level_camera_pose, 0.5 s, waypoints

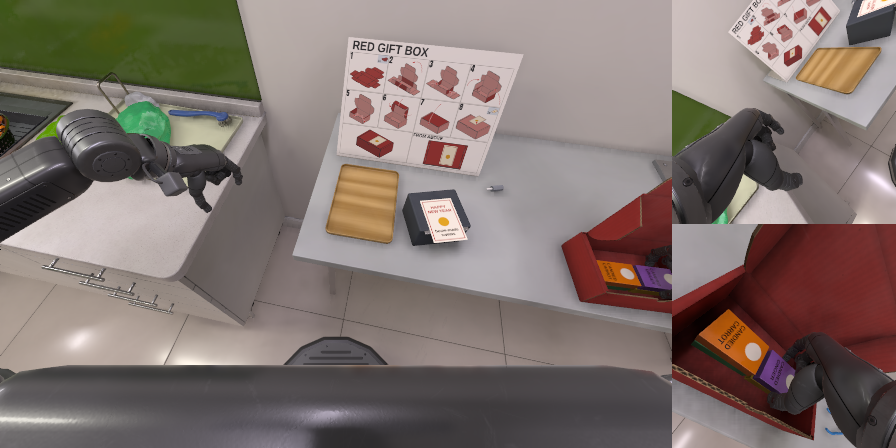R 693 554 209, 24 97 -3, 15 0 99, 36, tips 15 12 124, 16 81 125, 6 45 64, -10 42 57, -22 41 51. L -235 440 350, 0 100 0, -57 0 -82, 47, tips 15 -5 125, 15 -89 125, 6 -44 74, -10 -40 66, -22 -39 59. Base. Head 0 58. Camera 1455, 0 85 53, 100 0 0
R673638302524597497515500599036t500500500i500500500m500500500r500500500l500500500 L441610337500600500443500418047t500500500i500500500m500500500r500500500l500500500 B500500500 E500500

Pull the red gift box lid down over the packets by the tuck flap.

R673631302524597497515499599042t500497500i499504500m500499510r500499508l501497507 L441610337500600500442500419047t501498500l501501500
